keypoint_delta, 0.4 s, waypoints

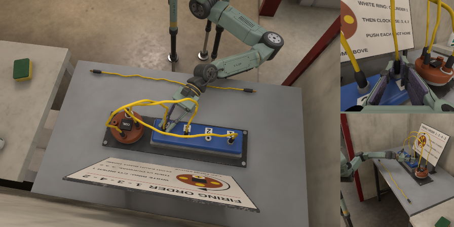R -33 794 273, -59 17 -79, -80 0 60, 15. Base. Camera 922, -2 93 38, 100 2 0

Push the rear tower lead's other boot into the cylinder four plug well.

R500500500515500488486501510 B500500500
